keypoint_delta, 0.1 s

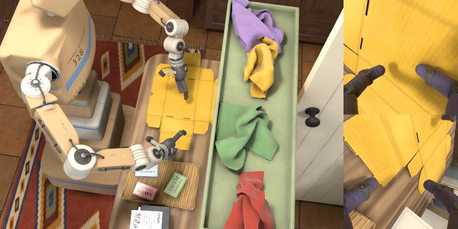R 47 1579 735, 46 67 58, 42 -74 52, 66, tips 0 -42 146, 0 41 147. L 67 1615 986, 18 87 -46, -30 49 82, 43, tips 0 29 145, 0 -30 147. Base. Camera 1646, 1 88 48, 100 -1 0

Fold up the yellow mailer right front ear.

R487499512503494503498505495t500506500i500494500 L499510501495508511505491485t500516503i500500500 B500500500
